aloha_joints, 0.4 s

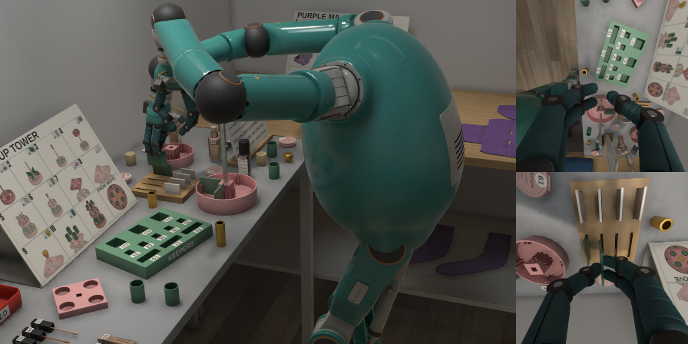R joints 98 17 -74 62 77 -83 -26, 557 66 107, 17 1 -99, -1 100 0, 0, tips 0 -7 145, 12 7 146, -12 7 146. L joints 80 98 -40 122 -65 103 50, 339 332 304, -1 0 -100, 100 -1 -1, 12, tips 0 15 145, 12 -14 146, -12 -14 146. Torso joints 468. Base. Camera -414 1702 914, 35 -84 -42, -93 -37 -4
[1.396, 1.705, -0.704, 2.130, -1.138, 1.803, 0.876, 0.10, 0.000, 0.015, 0.145, 0.012, -0.014, 0.146, -0.012, -0.014, 0.146, 1.710, 0.293, -1.288, 1.076, 1.350, -1.445, -0.445, 0.00, 0.000, -0.007, 0.145, 0.012, 0.007, 0.146, -0.012, 0.007, 0.146, 0.468, 0.000, 0.000, 0.000]

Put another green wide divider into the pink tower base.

[1.398, 1.707, -0.702, 2.130, -1.136, 1.805, 0.875, 0.10, 0.000, 0.016, 0.145, 0.012, -0.013, 0.146, -0.012, -0.013, 0.146, 1.832, 0.445, -1.202, 1.363, 1.448, -1.624, -0.293, 0.00, 0.000, 0.016, 0.131, 0.012, -0.013, 0.136, -0.012, -0.013, 0.136, 0.467, 0.000, 0.000, 0.000]
